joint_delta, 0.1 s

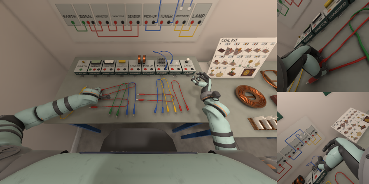R joints -15 23 5 131 16 -24 111, 431 -297 198, 77 64 -1, 64 -77 0, 11, tips 14 23 91, 14 57 91, 5 36 62. L joints 27 58 -54 121 42 -94 116, 407 258 -3, 0 0 -100, -94 -34 0, 0, tips 14 -30 89, 16 -46 91, 5 -37 58. Torso joints 285. Base. Head 0 55. Camera 104 0 577, 50 0 -86, 0 -100 0

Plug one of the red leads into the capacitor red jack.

R500500500500500500500501t500500499i500500500m500500500 L500500500499499501499500t504480487i504519487m500500497 B500500500 E500499
